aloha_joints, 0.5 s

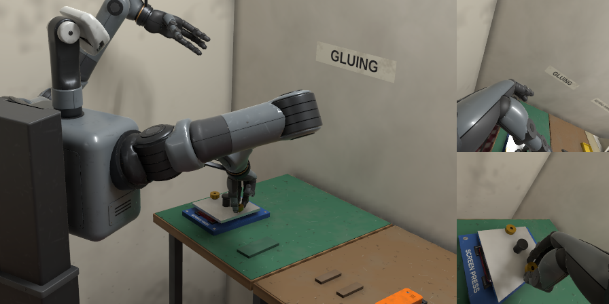R joints 101 84 -114 123 -120 40 -114, 492 -189 58, 0 0 -100, 99 16 -1, 18, tips 17 29 123, 25 62 125, 6 64 124, -14 42 56. L joints 65 37 -8 103 81 -87 89, 579 20 477, -21 -90 -39, -95 10 29, 96, tips 17 13 122, 29 -106 123, 6 -107 125, -18 -107 121. Torso joints 633. Camera -1000 -973 866, 82 45 -36, 49 -87 3
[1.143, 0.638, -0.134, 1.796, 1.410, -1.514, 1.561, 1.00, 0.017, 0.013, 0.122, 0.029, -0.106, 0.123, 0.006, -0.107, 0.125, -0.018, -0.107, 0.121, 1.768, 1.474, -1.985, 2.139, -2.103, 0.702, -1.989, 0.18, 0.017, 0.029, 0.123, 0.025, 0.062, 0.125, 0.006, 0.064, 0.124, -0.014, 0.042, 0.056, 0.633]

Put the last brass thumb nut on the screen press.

[1.144, 0.637, -0.135, 1.795, 1.409, -1.514, 1.561, 1.00, 0.017, 0.013, 0.122, 0.029, -0.106, 0.124, 0.006, -0.107, 0.125, -0.018, -0.107, 0.121, 1.734, 1.269, -1.869, 2.111, -2.128, 1.206, -1.320, 0.03, 0.020, 0.053, 0.115, 0.024, 0.049, 0.120, 0.006, 0.052, 0.119, -0.013, 0.042, 0.056, 0.633]
